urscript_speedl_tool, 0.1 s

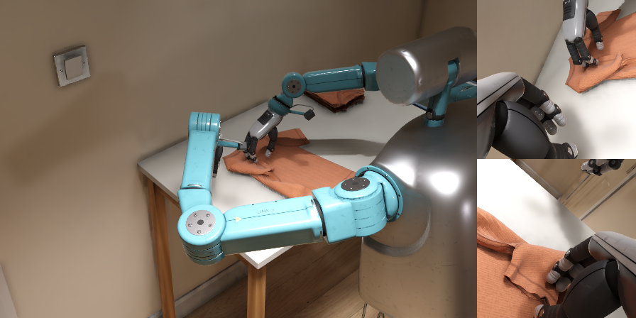R 63 1069 1425, -2 100 -1, -86 -3 -50, 30, tips 15 24 124, 21 69 125, 4 69 126. L -62 974 1248, 0 100 0, 0 0 -100, 23, tips 15 -28 124, 21 -66 125, 4 -66 125. Base. Camera 1097, 0 60 80, 100 0 0

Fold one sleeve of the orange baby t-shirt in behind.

speedl(in_tool([0.005, -0.004, 0.012, 0.14, 0.08, 0.01]), a=5) # right
rq_move(176) # right
set_thumb([0.000, 0.000, 0.000]) # right
set_index([0.000, 0.000, 0.000]) # right
set_middle([0.000, 0.000, 0.000]) # right
speedl(in_tool([0.000, 0.000, 0.000, 0.00, 0.00, 0.00]), a=5) # left
rq_move(194) # left
set_thumb([0.000, 0.000, 0.000]) # left
set_index([0.000, 0.000, 0.000]) # left
set_middle([0.000, 0.000, 0.000]) # left
set_base([0.000, 0.000, 0.00])
